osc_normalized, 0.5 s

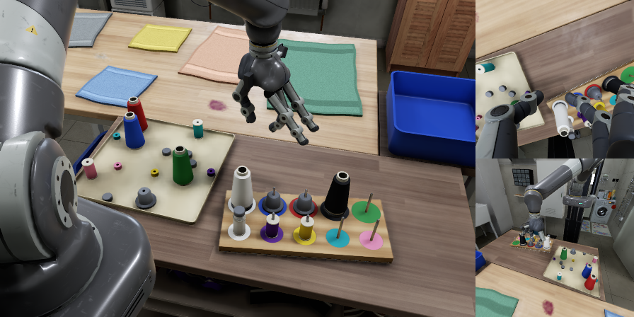R 668 -52 1000, -1 -4 -100, -21 -98 4, 40, tips 0 -33 176, 30 120 161, 0 30 178, -30 125 157. Base. Camera -98 -311 1620, 68 28 -68, 39 -92 0

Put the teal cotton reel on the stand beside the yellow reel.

[0.213, 0.670, -0.144, -0.010, 0.004, -0.022, 0.47, 0.000, 0.000, 0.000, 0.000, -0.016, 0.013, 0.000, 0.000, 0.000, 0.000, 0.000, 0.000, 0.000, 0.000, 0.000]
